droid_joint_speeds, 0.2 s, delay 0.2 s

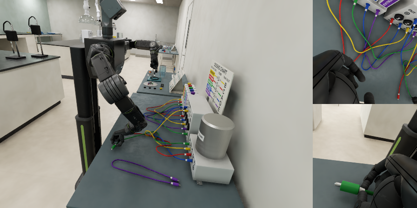R joints 70 60 -130 107 94 -69 -103, 190 -338 20, -18 -37 -91, -90 44 0, 0, tips 15 31 91, 17 45 92, 6 38 53, -8 34 48, -18 34 44. L joints 84 98 -80 129 125 -71 87, 328 246 366, -26 -91 -32, -43 -18 88, 11, tips 14 -23 91, 14 -56 92, 6 -37 62, -9 -33 55, -18 -33 50. Torso joints 872. Base. Camera 407 -1061 628, -1 91 -41, 99 6 9

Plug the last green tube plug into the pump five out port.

[0.00, 0.00, 0.01, 0.00, 0.00, 0.00, 0.00, 1.00, 0.000, 0.000, 0.000, 0.000, 0.000, 0.000, 0.000, 0.000, 0.000, -0.002, 0.005, -0.005, 0.000, 0.000, 0.000, 0.00, 0.00, 0.00, 0.00, 0.00, 0.00, 0.00, 0.85, 0.000, 0.000, 0.000, 0.000, 0.000, 0.000, 0.000, 0.000, 0.000, 0.000, 0.000, 0.000, 0.000, 0.000, 0.000, 0.000, 0.000, 0.000, 0.00]
